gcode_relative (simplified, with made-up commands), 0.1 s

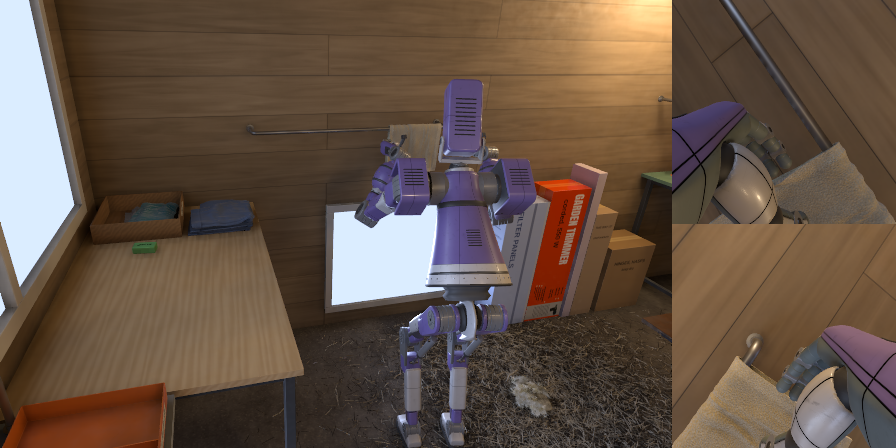R 693 -164 328, 54 84 -3, 84 -54 -3, 43, tips 15 18 124, 21 76 125, 4 76 125, -12 77 121. L 660 124 327, 84 -55 -2, -55 -84 2, 44, tips 15 -18 124, 21 -76 125, 4 -77 125, -12 -77 122. Base. Camera -1448 570 837, 91 -8 -40, -7 -100 2

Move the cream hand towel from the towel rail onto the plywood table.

T1 G91 G1 X12.0 Y3.5 Z0.9 A0.0 B-0.3 C0.0 S43.3
T2 G91 G1 X8.6 Y-0.6 Z0.4 A0.1 B-0.4 C-0.1 S43.7
